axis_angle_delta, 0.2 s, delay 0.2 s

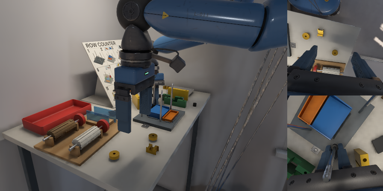R 436 -41 29, -20 21 -96, 71 70 0, 18. L 328 286 130, 0 0 -100, -3 100 0, 88. Base. Camera 129 626 326, 44 -83 -34, -88 -47 2

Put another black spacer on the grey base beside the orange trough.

right position: 0.0 0.0 0.6; gripper: 2.9
left position: 0.0 0.0 0.0
base: 0.0 0.0 0.0
